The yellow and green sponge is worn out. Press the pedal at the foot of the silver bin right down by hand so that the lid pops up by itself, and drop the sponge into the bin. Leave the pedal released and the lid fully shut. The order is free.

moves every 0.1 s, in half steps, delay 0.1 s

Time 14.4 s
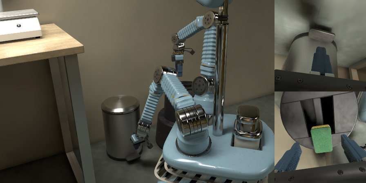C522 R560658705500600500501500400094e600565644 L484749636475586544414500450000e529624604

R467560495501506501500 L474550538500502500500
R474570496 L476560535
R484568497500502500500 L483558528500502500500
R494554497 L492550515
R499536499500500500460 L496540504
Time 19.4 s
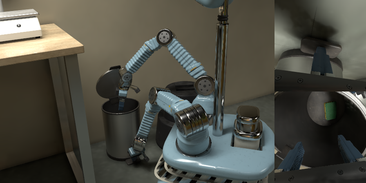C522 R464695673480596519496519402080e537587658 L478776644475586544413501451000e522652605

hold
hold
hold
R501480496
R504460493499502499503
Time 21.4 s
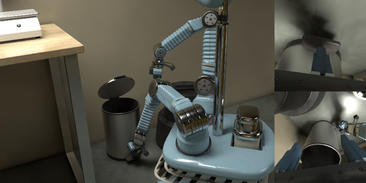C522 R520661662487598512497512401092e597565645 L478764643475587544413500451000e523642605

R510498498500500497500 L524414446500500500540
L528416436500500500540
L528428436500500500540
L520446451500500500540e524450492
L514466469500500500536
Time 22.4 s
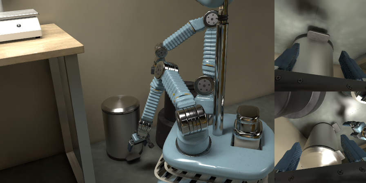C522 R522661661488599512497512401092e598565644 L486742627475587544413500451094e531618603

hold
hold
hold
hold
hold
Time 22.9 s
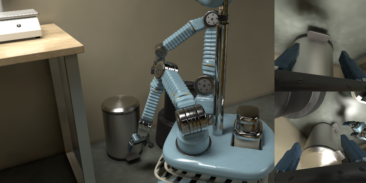C522 R522661661488599512497512401092e598565644 L486742627475587544413500451094e531618603

done
